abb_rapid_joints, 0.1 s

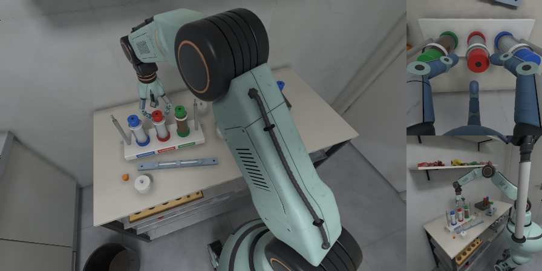R joints -19 38 74 -2 62 -36, 560 196 222, 0 0 -100, 55 83 0, 58, tips 0 -37 147, 32 18 147, -32 18 147. Torso joints 305. Base. Head -19 55. Camera 38 187 747, 54 -19 -82, -33 -95 0
MoveAbsJ [-19.3,37.9,74.5,-2.1,62.4,-36.4], vmax, fine, tool0;
g_MoveTo 58.2;
Set_thumb [0.0,-37.2,146.7];
Set_index [32.4,18.4,146.6];
Set_middle [-32.0,18.3,146.7];
Set_torso [305.1];
Set_base [0.0,0.0,0.0];
Set_head [-19.1,55.1];

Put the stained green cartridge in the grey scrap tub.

MoveAbsJ [-16.0,35.0,77.4,-1.7,62.4,-39.8], vmax, fine, tool0;
Set_thumb [0.0,-37.0,146.7];
Set_index [32.4,18.4,146.5];
Set_middle [-32.5,18.7,146.7];
Set_base [0.0,-0.1,0.0];
